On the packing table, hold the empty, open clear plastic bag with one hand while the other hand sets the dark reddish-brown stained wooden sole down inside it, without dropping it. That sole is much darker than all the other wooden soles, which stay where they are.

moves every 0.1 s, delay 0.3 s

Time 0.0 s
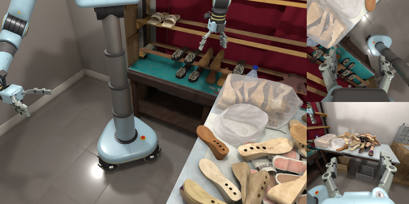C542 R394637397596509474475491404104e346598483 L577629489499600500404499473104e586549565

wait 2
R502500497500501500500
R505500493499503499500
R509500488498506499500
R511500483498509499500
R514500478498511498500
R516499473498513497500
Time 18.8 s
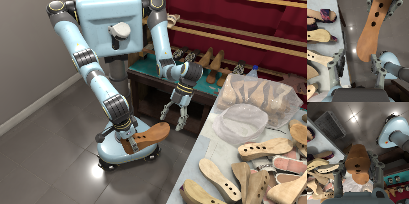C542 R482673372515598511447499585049e434616436 L528665396471587460417498556069e527658487

L564513539502469499492
L563512539501468499500
L562512539501468500494
L562511539501469500500
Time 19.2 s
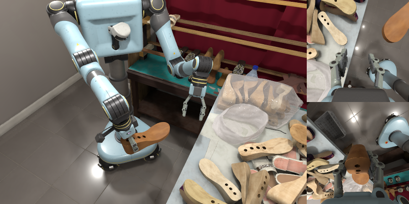C542 R482673372515598510447499585049e434616436 L553670412491588453401498515057e544663506

L562511538501469499494
L562511538501469499500
L562511539501469499500
L563511539501469499500
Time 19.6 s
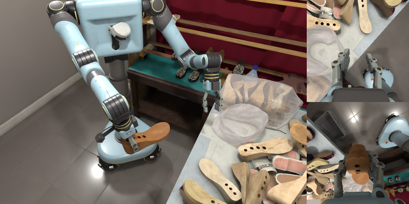C542 R482673372515598510447499585049e434616436 L579675427511589455404498471046e560659525

L561510538501469499500
L558508537501470499500
L548505533500475499500
L536503526500482498500
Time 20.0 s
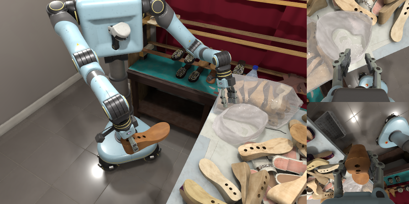C542 R482673372515598510447499585049e434616436 L604680443530589465426499433042e571649538

L522501516500489498500
L509500507
hold
hold
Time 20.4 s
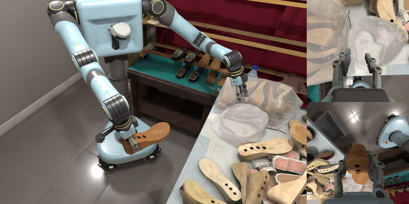C542 R482673372515598510447499585049e434616436 L623682454540589477450500413042e576644543

L499499500500500500500
hold
hold
L499499501
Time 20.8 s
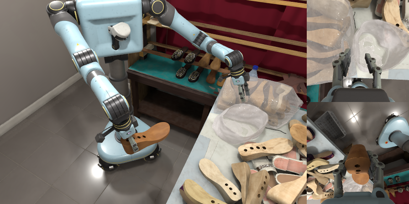C542 R482673372515598510447499585049e434616436 L624682455541588478452500412042e576643543

hold
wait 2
L503512498
L506524497
L510534495500501500500
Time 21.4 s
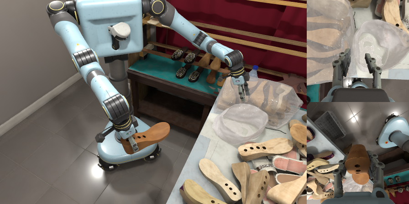C542 R482673372515598510447499585049e434616436 L624682455541588478452500412042e576643543

L512535495
L511533495
L509528495
L508523494
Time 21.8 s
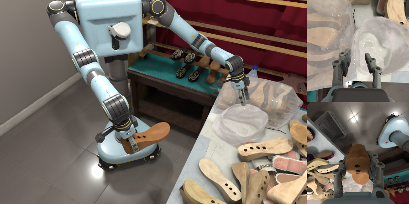C542 R482673372515598510447499585049e434616436 L627693454540589477452500413042e572649539

L508520495
L505512497
hold
hold
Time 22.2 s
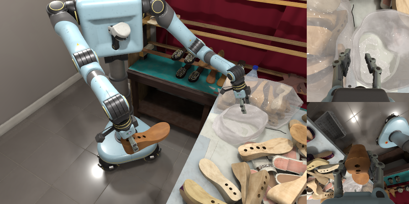C542 R482673372515598510447499585049e434616436 L631704451540589477452500413042e568653533

L500499501500500499460
L500499500500500500460
L500500500500501500460
hold
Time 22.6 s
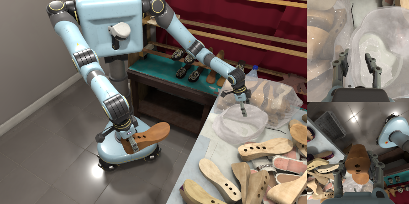C542 R482673372515598510447499585049e434616436 L632706451541588477452500412042e568653532

L499499501500500500500
hold
hold
L500500500
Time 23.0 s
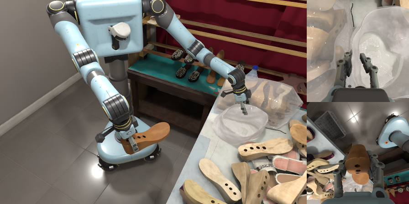C542 R482673372515598510447499585049e434616436 L632706451541588477451500413003e568653532

hold
hold
hold
hold
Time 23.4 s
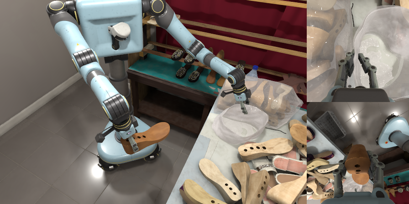C542 R482673372515598510447499585049e434616436 L632706451541588477451500413003e568653532

hold
hold
hold
hold
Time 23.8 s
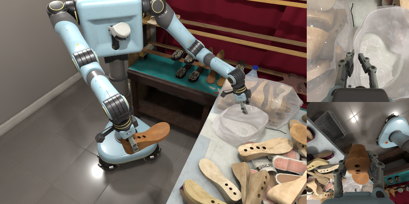C542 R482673372515598510447499585049e434616436 L632706451541588477451500413003e568653532

hold
hold
hold
L497486500498500501500
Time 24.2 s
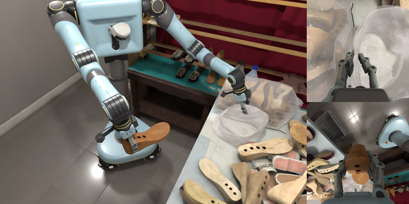C542 R482673372515598510447499585049e434616436 L632706451541588477451500413003e568653532

R499497500499499500500 L494472500496500503500
R494488495495494500500 L491459500494500505500
R488477489490489500500 L489453499493500506500
R481467485486485499500 L486452495493501506500
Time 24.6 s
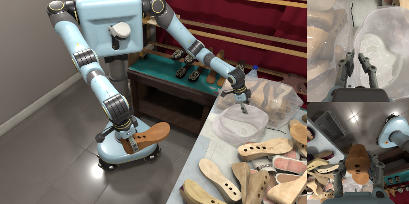C542 R482673372515598510447499585049e434617436 L631703450540588476451498413003e570651535

R476463485484483500500 L481456491494502506500
R473461486483482501500 L474462486495504506500
R473460487483482501500 L467465481496507506500
R473460487483482501500 L459469475498510505500
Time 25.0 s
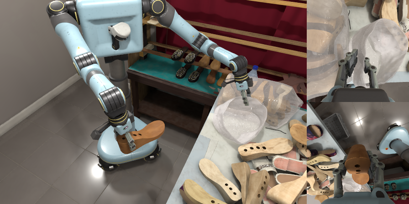C542 R476663368514599497434512574049e432625438 L626685449533588468451487414003e577643541

R473460486483482501500 L453471469499512504500
R474460484483481500500 L450473465499513503500
R474460484483481500500 L450475463499514502500
R475459485483481501500 L449477463499514502500
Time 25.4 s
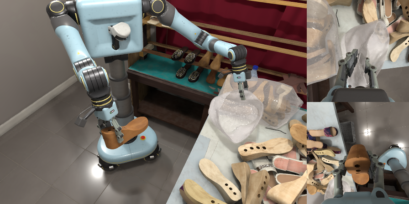C542 R465647362516596477417526550049e428631439 L612672441523589461444480420003e576643535

R475459486483482501500 L448479462499514502500
R475459486482482501500 L447482461499515502500
R476460486483482500500 L446484460499515502500
R479465489485484500500 L446486461499515502500
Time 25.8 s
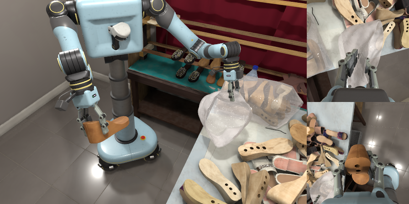C542 R455630356524588460407533518049e421631435 L591662427513589456430477432003e566650516

R484471493488488500500 L446487462499515502500
R491483497493493501500 L447489462499515502500
L446491462499514502500
R500500500500500500500 L445493461499515502500
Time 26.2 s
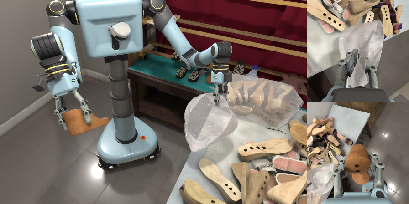C542 R446616351534578448406533489049e411630431 L570656411501589454418474449003e550653496

L444495461499515502500
L445496461499515502500
L446498461498515502500
L448500460498515502500
